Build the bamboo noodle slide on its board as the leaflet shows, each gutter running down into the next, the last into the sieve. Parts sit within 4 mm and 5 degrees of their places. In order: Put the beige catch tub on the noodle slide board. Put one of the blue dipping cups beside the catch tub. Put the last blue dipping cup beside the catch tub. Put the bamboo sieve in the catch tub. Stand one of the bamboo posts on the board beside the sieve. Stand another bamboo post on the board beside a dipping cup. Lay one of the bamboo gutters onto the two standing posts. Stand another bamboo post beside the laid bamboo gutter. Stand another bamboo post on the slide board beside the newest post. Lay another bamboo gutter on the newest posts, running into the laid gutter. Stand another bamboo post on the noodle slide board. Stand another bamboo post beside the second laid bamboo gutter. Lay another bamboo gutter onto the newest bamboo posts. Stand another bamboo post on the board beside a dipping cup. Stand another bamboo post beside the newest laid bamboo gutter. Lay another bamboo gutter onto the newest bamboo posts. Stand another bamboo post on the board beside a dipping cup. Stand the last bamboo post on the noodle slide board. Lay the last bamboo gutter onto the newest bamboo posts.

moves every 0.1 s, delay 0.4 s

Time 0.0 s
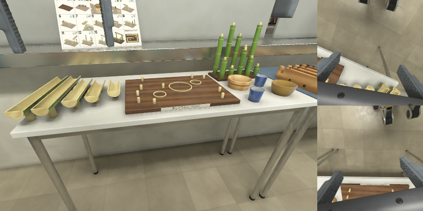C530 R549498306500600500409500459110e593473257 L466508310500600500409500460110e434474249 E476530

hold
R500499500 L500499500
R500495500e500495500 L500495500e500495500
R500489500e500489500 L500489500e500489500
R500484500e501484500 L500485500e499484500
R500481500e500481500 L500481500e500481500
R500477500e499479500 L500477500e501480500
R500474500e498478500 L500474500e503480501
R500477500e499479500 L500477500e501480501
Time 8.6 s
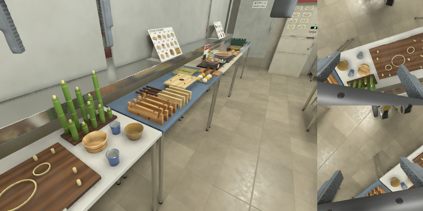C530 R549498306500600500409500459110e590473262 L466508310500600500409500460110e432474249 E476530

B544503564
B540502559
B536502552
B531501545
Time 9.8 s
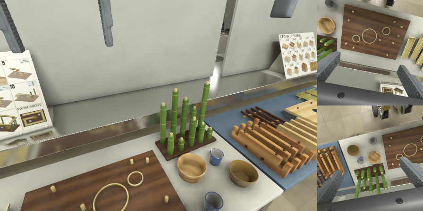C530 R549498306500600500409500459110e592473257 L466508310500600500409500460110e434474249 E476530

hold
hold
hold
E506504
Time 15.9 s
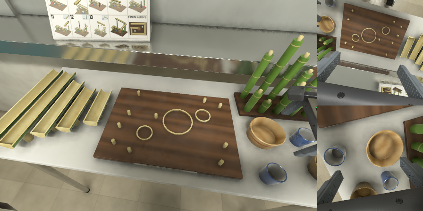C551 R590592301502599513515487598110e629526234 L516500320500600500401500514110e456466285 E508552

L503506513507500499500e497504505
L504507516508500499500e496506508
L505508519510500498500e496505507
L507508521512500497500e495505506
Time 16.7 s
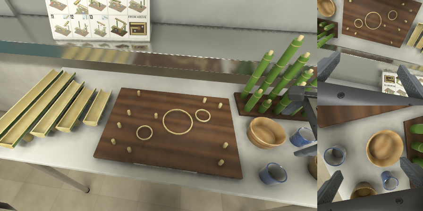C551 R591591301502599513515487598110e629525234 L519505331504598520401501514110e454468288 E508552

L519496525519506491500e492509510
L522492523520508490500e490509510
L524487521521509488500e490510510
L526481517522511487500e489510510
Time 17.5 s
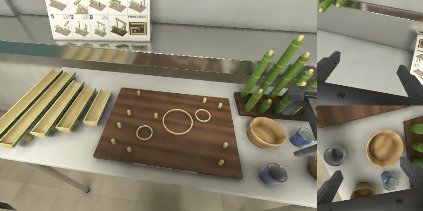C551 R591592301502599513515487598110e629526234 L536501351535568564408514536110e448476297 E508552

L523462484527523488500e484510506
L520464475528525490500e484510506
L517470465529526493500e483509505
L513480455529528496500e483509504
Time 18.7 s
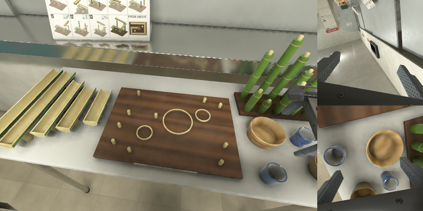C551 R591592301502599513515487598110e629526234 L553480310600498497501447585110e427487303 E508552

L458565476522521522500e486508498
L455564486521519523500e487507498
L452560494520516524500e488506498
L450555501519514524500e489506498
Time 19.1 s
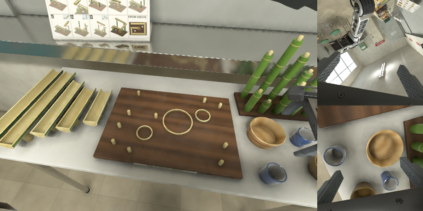C551 R591592301502599513515487598110e629526234 L540505291588532466546428552110e420491303 E508552

L450549507518512524500e490506498
L451543512517509523500e491505497
L453536515516507521500e491505497
L456529517515506519500e492504497
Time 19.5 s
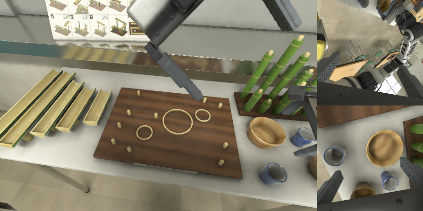C551 R591592301502599513515487598110e629526234 L519532288561570462578440515110e413495302 E508552

L460523517513504518500e494503498
L464518516512503517500e495504499
L468514515511502515500e495502498
L472510514509501512500e495501497
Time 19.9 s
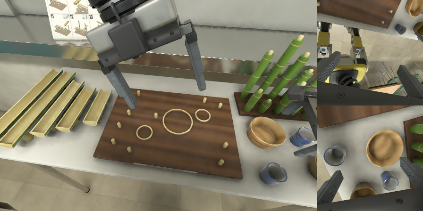C551 R591591301502599513515487598110e629526234 L498548294531592477594466493110e409497300 E508552

L477507512508501510500e496501498
L483505509506501508500e498503500
L488503507504500506500e498502500
L492501504503500503500e498501499
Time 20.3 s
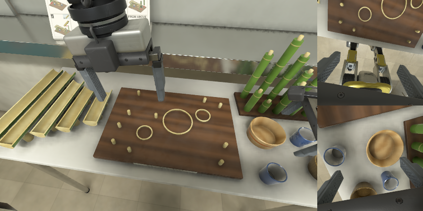C551 R591591301502599513515487598110e629526234 L483554301509599492598490486110e406499299 E508552

hold
hold
L500500500500500501500
hold
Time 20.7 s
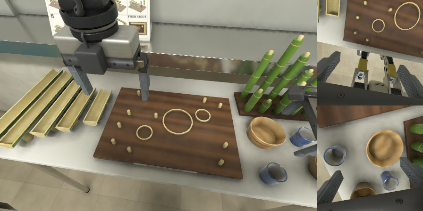C551 R591591301502599513515487598110e629525234 L477556304501600500599499485110e405500299 E508552

R500500500500500500460 L500500500500500500460
R498504500500504500460 L492506506500500500460
R494510500500510500460 L478514516500500500460
R492516501500514499469 L468521523
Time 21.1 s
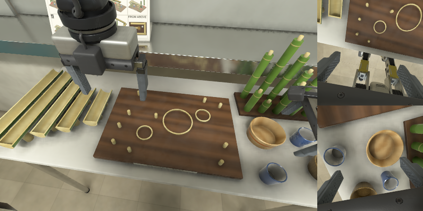C551 R591592301502599513515487598110e629526234 L477556304500600500599500485110e405499299 E508552

R491520501500516499500 L463524525
R494524501500513500500 L463525526
R498528502500508500500 L463526526
R500522502 L463527526
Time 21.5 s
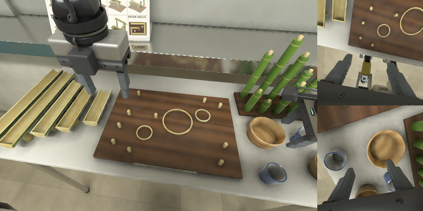C551 R588596301504599512527487595040e628526237 L469561310500600500599500485058e398505296 E508552

R500509501 L463527525
L463527525e489509488
R500500500 L464528525
L466529525
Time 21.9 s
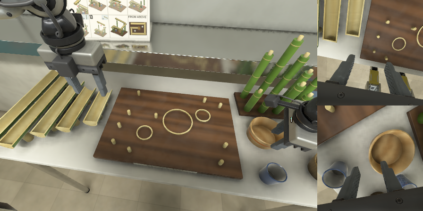C551 R587606302506599511540487591040e627529242 L453573322500600500599500485058e389514289 E508552

L466531524
L466532523
L468533522
L476533517
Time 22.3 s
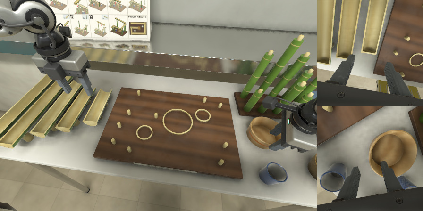C551 R587606302506599512540487591040e627530242 L437585333500600500599500485058e385518285 E508552

L488532509
L496522503
L500509501
hold
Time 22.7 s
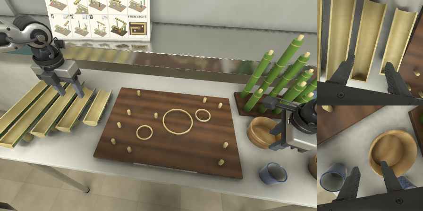C551 R587606302506599512540487591040e627530242 L423600342500600499599500485058e385523286 E508552

hold
R500501500
R501508501501500501500
R502516502e499500504
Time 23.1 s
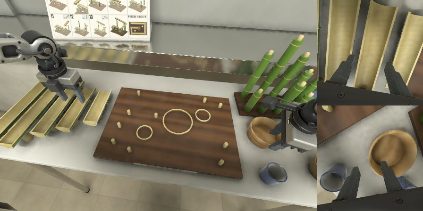C551 R587606302506599512540487591040e627530242 L422606343500600500599500485058e386525287 E508552

R502521503e498503507
R502521504e497507508
R501520502e497506508
R501516501
R501508501
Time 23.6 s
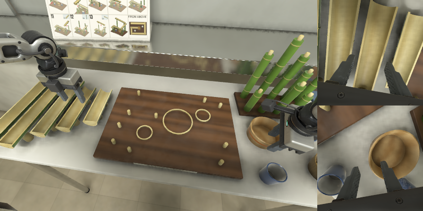C551 R587611302505599512540487591040e627530244 L423606343500600500599500485058e386525287 E508552

R500503500
hold
hold
R500499500500500500460
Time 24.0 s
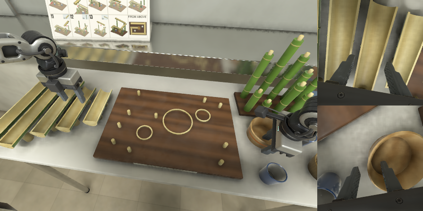C551 R588619303505599512540487591040e626532246 L423606343500600500599500485058e386525287 E508552

hold
R500500500
hold
hold
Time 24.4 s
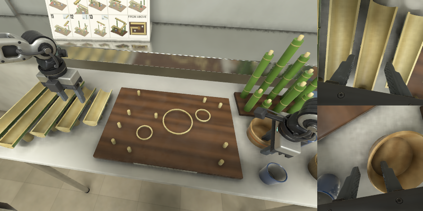C551 R588619303505599512540487591034e626532246 L423606343500600500599500485058e386525287 E508552

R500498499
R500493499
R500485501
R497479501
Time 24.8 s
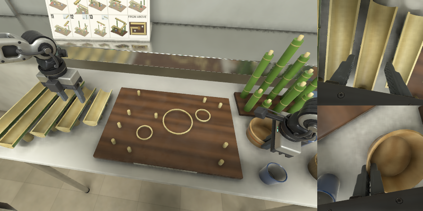C551 R588619304505599513540486591004e626532246 L423606343500600500599500485058e386525287 E508552

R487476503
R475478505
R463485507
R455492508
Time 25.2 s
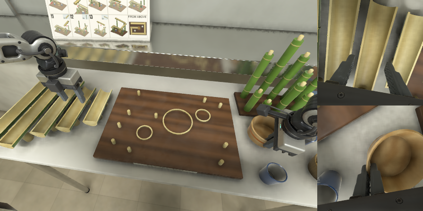C551 R588613303505599512540487591004e626531244 L423606343500600500599500485058e386525287 E508552

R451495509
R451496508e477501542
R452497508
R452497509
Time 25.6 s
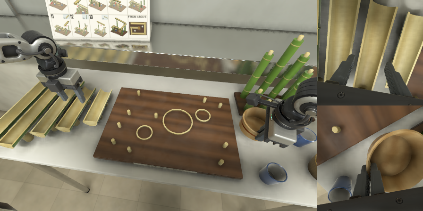C551 R573606306505599512540487591004e623531255 L423606343500600500599500485058e386525287 E508552

R451499508
R451501509
R452502509
R452502509
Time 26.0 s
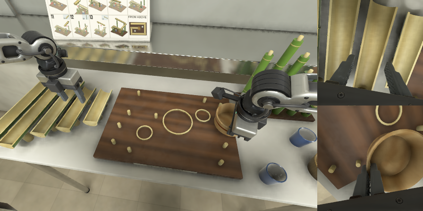C551 R548605311505599512540487591004e611533273 L423606343500600500599500485058e386525287 E508552

R452503508
R453506508
R463512506
R476516504
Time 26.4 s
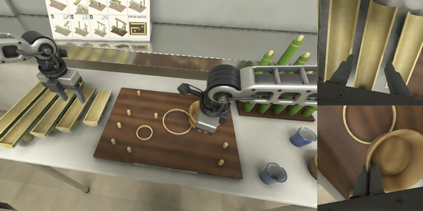C551 R530606314505599512540487591004e594536287 L423606343500600500599500485058e386525287 E508552

R489512502
R497504501500500500500
hold
hold
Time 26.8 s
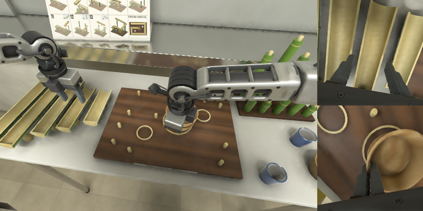C551 R513611317505599512540487591004e579541294 L423606343500600500599500485058e386525287 E508552

R501501500499500501500
R501503501
R501506501499500501500e500500500
R500507500
R500507500
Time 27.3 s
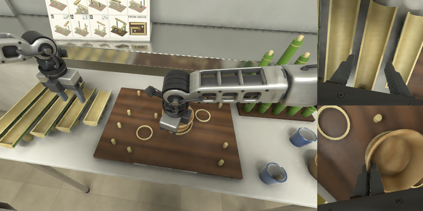C551 R513612317505599512540487591004e579542294 L423606343500600500599500485058e386525287 E508552

R500507500
R500507500
hold
hold
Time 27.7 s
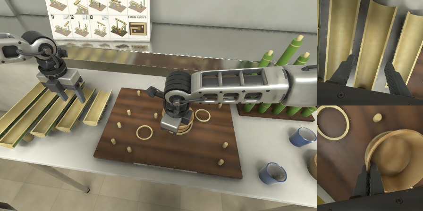C551 R513613318503599512540488591004e579542294 L423606344500600500599500485058e386525287 E508552

R500502500
R500498500
R500493500
R500490500
R500492500
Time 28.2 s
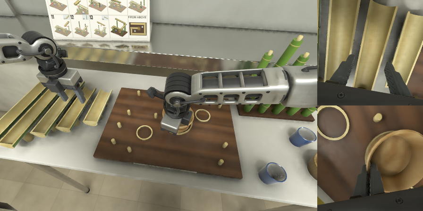C551 R513613317503599512540488591004e579542294 L423606343500600500599500485058e386525287 E508552

hold
hold
hold
R502501500501500498500
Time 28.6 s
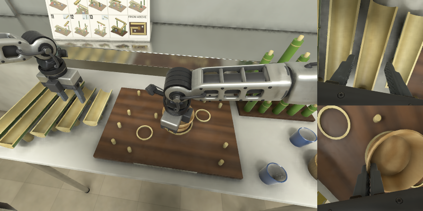C551 R513610317504599510540489591004e579540294 L423606343500600500599500485058e386525287 E508552

R504502500501500497500
R503503500
R501505500
R500506500
R499506500
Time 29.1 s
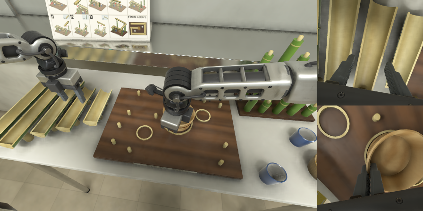C551 R514611317506599511540488591004e579540294 L423606343500600500599500485058e386525287 E508552

R499505500
R500504500
hold
hold
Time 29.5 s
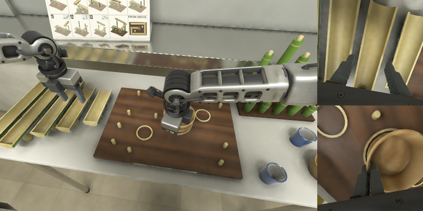C551 R514613317506599511540487591004e578541294 L423606343500600500599500485058e386525287 E508552

hold
hold
R500501500499500500540
R500501500499500500540
R500501500500500500540
